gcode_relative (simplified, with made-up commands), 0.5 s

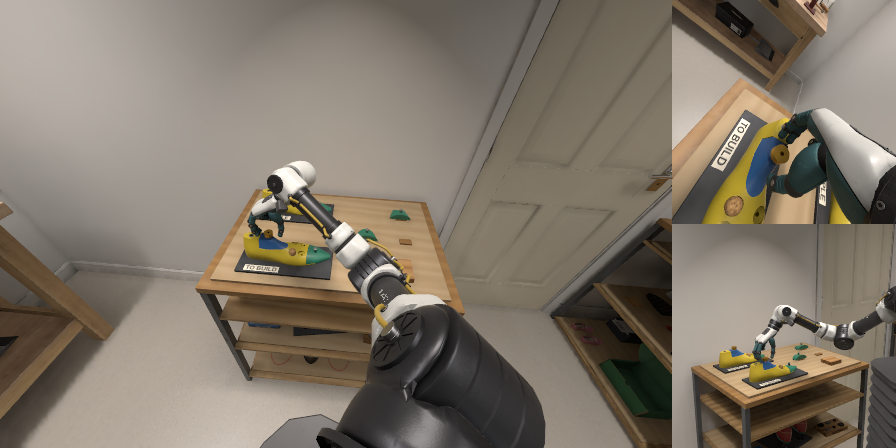R 536 -435 922, -1 -1 -100, 89 46 -1, 53, tips 15 12 125, 24 81 125, 7 81 125, -10 41 66, -21 39 60. Base. Head -56 38. Camera 65 -77 1435, 41 -65 -64, -82 -57 4

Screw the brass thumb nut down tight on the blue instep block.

G91 G1 X1.6 Y0.8 Z-0.1 A0.2 B-0.2 C26.7 S53.3
